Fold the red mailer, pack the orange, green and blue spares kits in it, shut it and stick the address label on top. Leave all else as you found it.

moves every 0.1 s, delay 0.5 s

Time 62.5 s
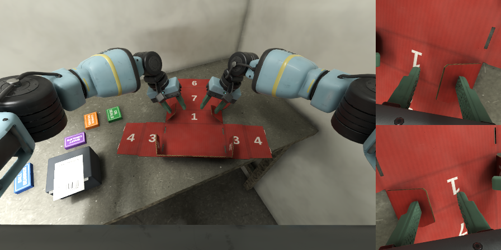C552 R517628365459591501409459502053e580559301 L491627366541591500409541502052e430559302 E500552

L501502500
R500501500
R501500500 L500500500
R508492500 L497492501500500501500
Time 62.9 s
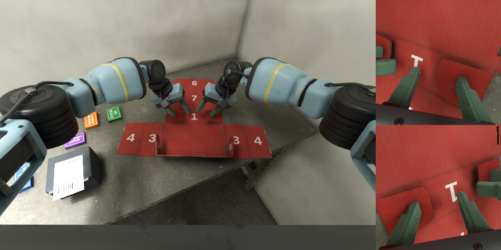C552 R515632365459591501409459502053e578562301 L493631366542591500409542502052e433562301 E500552

R516483501500501498500 L492483502500500502500
R521479501500501495500 L488479502500500505500
R522482499500500491503 L484482501500501508503e494480502
R530488499499500487500e507478501 L473489501501500513500e493480502
R537492499499500484504 L463492501501500516504e491481501
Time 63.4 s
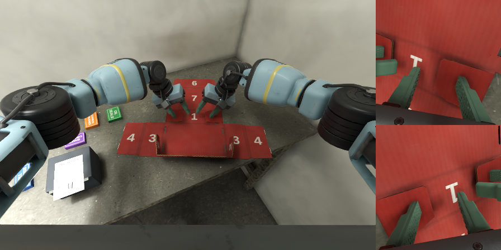C552 R516632364459591501409459501053e579561301 L493631366542591500409542502052e432562301 E500552

R533487495499500483500 L466487498500500517500
R526482489499499484500 L473481492500501515500
R525483483499497490500 L474482485500503510500
R526490477498496496500 L471489479498504504500
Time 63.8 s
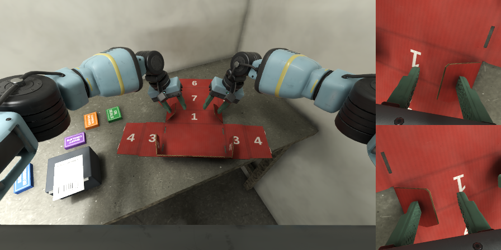C552 R528624365471596501404471502056e584553301 L484623366529596500404529502055e429554302 E500552

R529496471498495499500 L470496474497505501500
R530500468498494500500 L469500470498505501500e459490488
R530503468498495500500 L468503469498505501500e461491486
R529506470498495499500 L468506471497505501500
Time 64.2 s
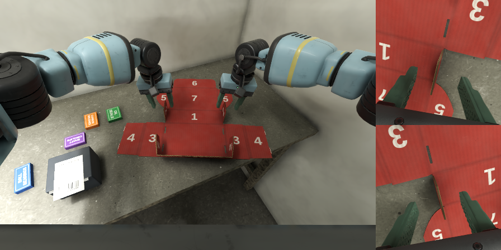C552 R539618362491600500400491501060e590544300 L473617364510599500401510504059e422545302 E500552

R528512475498496499500 L469511478498504500500
R528520481498497500500 L471520483498503500500
R526528489e514509489 L474528490
R523531495 L477531496
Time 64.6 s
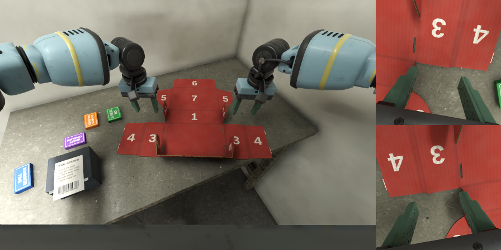C552 R552616349493600497400493494060e607541292 L459615351507600497401507510059e404540296 E500552

R514520498 L486521499
R505507500 L495507500
hold
hold
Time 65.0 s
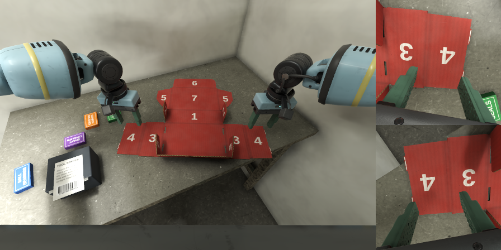C552 R565623339494600494401493488060e616543285 L446622342506600494402507516059e394544291 E500552

hold
hold
R499499500
hold
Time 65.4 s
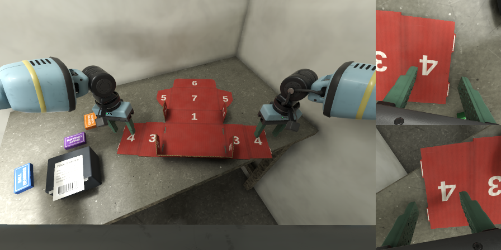C552 R570630338494600494401493488060e617546284 L441629342506600494402507516059e392547290 E500552

hold
hold
R500511500 L502510500500501500500
R500521500 L503520500
R500521500 L502521500e507508504
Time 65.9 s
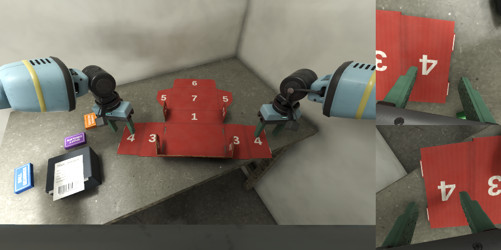C552 R570630338494600494401493488060e617546284 L441629342506600494401507516059e392547290 E500552

R501514501 L501514501
R501507500 L500507500
hold
hold
R494502500 L505503498
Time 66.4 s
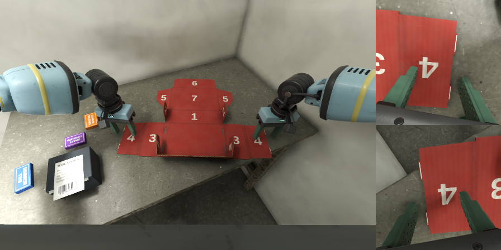C552 R570636338494600494401493488060e616549285 L441635342506600493402507516059e394550291 E500552

R489502500 L511502498
R488502500 L512502498
R492502500 L509502499501500499500
R495499500506500502500 L506500500506500497500
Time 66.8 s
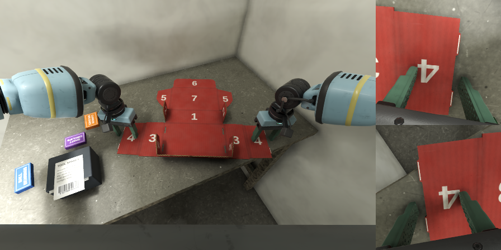C552 R570638339494600495401494488060e616550286 L442637342506600494402507516059e395550292 E500552

R495497500513500503500 L506497500512500495500
R494494500516502506500 L506494500515498494500
R494491500516505507500 L507491500515495492500
R493490502514509507500 L508490501514491492500
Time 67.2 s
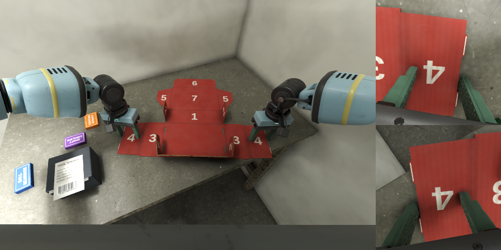C552 R567638339495600494401495489061e614550287 L444637342504600495401505516060e396550293 E500552

R492489503512512507500 L508490502512488492500e488495491
R491487504511512507500 L509488503510488493500
R490484503510510506500 L511484502509490494500
R486480501507506501500e500492501 L514479501508495498500
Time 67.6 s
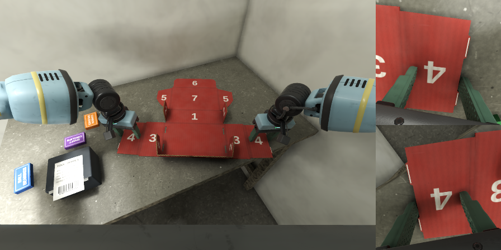C552 R567637339492599513401493491061e622549280 L444635342509599513401507514060e388548287 E500552

R481477501505502497500 L519476500505499502500
R477474501502499494500 L522474500502500505500
R476472500500499493500 L524472500501500507500
R476473500499499494500 L525472500500501507500e523480515
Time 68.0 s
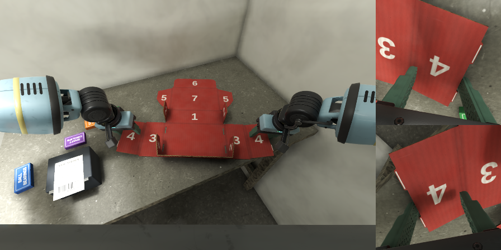C552 R566632340489594532401486507061e626548275 L445631343512594531401513498061e383546284 E500552

R474475500499498495500 L526474499500502506500e524482514
R472478501 L528478499e523486512
R473481501500500499500 L528482499
R483489500 L517489499500500500500
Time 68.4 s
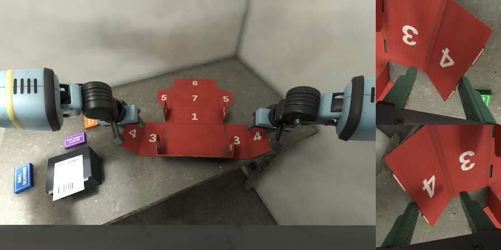C552 R559621340497592538401494509060e621542281 L452619343505593538400507495060e389540288 E500552

R493497500 L506497500
L501500500
hold
R502502500 L498502500
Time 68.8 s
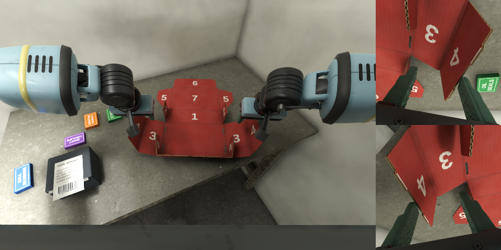C552 R548611341503593537400500508060e612537288 L464609343499593538400500497060e399534293 E500552

R513508500 L487508500
R525515499 L475515501
R530521499498499500500 L470521501498500500500
R529523499496499500500 L470524501496500500500e482509490
